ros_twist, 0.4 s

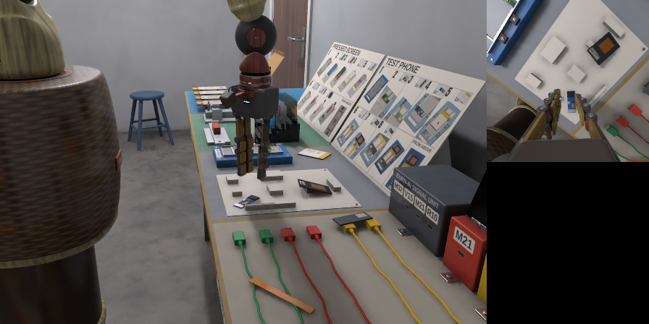R 492 -22 872, 0 1 -100, 71 -70 -1, 31. Camera 377 -912 1217, 10 93 -35, 99 -10 0

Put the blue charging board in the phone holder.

twist: {linear: {x: -0.008, y: -0.034, z: -0.043}, angular: {x: 0.00, y: 0.00, z: 0.04}}
gripper: {position: 0.031}
